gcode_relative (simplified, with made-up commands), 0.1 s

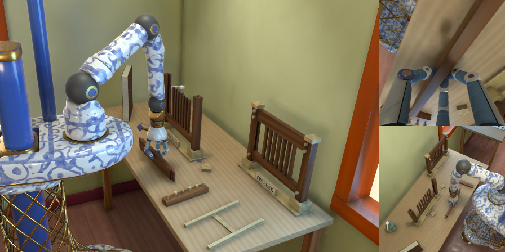R 364 176 746, 0 0 -100, 97 22 0, 12, tips 0 -21 146, 6 9 142, -6 9 142. Base. Camera -12 -1296 1635, 30 85 -44, 95 -32 4

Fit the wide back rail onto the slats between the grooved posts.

G91 G1 X3.7 Y4.9 Z13.9 A0.1 B-0.1 C1.0 S0.0
